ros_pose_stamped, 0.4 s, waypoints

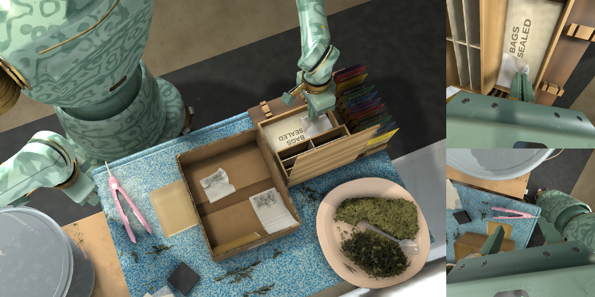R 394 -252 214, -6 0 -100, -100 -8 6, 72. L 608 278 49, 21 -9 -97, -89 39 -23, 2. Base. Camera 795 -219 1147, -25 23 -94, 72 69 -2
right_pose: {position: {x: 0.3940, y: -0.2515, z: 0.2135}, orientation: {x: 0.733, y: -0.679, z: -0.021, w: 0.019}}
right_gripper: {position: 0.0724}
left_pose: {position: {x: 0.6075, y: 0.2775, z: 0.0489}, orientation: {x: -0.542, y: 0.832, z: -0.095, w: 0.066}}
left_gripper: {position: 0.0017}
base: {forward: 0.0000, left: 0.0000, turn_left: 0.000}

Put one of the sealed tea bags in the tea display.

right_pose: {position: {x: 0.3935, y: -0.2516, z: 0.2133}, orientation: {x: 0.733, y: -0.680, z: -0.021, w: 0.018}}
left_pose: {position: {x: 0.6075, y: 0.2775, z: 0.0389}, orientation: {x: -0.540, y: 0.834, z: -0.097, w: 0.063}}
left_gripper: {position: 0.0003}
base: {forward: 0.0002, left: -0.0005, turn_left: 0.001}
